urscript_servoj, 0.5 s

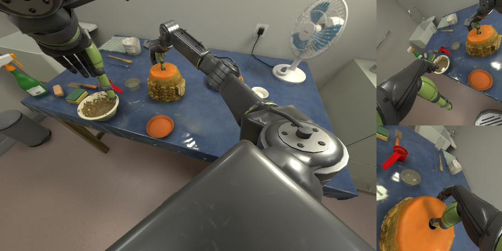R joints 73 31 -48 48 54 -64 3, 714 -324 946, 4 0 -100, 100 9 4, 55, tips 17 12 125, 23 81 125, 6 82 125, -10 43 56, -22 42 51. L joints 119 12 -83 103 83 -96 90, 423 -43 1149, 0 0 -100, -100 0 0, 96, tips 15 12 123, 21 -106 124, 4 -106 125, -13 -107 122, -28 -104 102. Torso joints 396. Camera 84 -47 1353, 45 -34 -83, -60 -80 0
servoj([1.2716, 0.5397, -0.8308, 0.8445, 0.9443, -1.1143, 0.0512]) # right
rq_move(108) # right
set_thumb([0.017, 0.012, 0.125]) # right
set_index([0.023, 0.081, 0.125]) # right
set_middle([0.006, 0.082, 0.125]) # right
set_ring([-0.010, 0.043, 0.056]) # right
set_little([-0.022, 0.042, 0.051]) # right
servoj([2.0808, 0.2099, -1.4556, 1.7905, 1.4557, -1.6839, 1.5668]) # left
rq_move(0) # left
set_thumb([0.015, 0.012, 0.123]) # left
set_index([0.021, -0.106, 0.124]) # left
set_middle([0.004, -0.106, 0.125]) # left
set_ring([-0.013, -0.107, 0.122]) # left
set_little([-0.028, -0.104, 0.102]) # left
set_torso([0.396])

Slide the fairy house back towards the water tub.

servoj([1.3642, 0.4471, -0.8311, 0.6290, 1.0315, -1.1057, -0.1730]) # right
rq_move(148) # right
set_thumb([0.017, 0.041, 0.119]) # right
set_index([0.022, 0.067, 0.123]) # right
set_middle([0.006, 0.069, 0.122]) # right
set_little([-0.021, 0.041, 0.051]) # right
servoj([2.0879, 0.2095, -1.4496, 1.7853, 1.4631, -1.6892, 1.5622]) # left
set_torso([0.391])
